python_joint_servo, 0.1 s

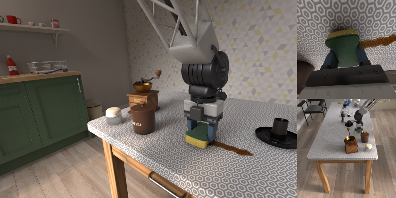R joints -36 30 20 88 0 42 -8, 758 541 23, 0 0 -100, 69 -72 0, 49. Camera 591 157 249, 3 96 -27, 100 -5 -6
arm.servo_j([-0.632, 0.531, 0.343, 1.537, 0.000, 0.729, -0.131])
arm.gripper.move(0.049)

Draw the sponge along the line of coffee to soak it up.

arm.servo_j([-0.614, 0.534, 0.343, 1.532, -0.004, 0.730, -0.147])
arm.gripper.move(0.047)
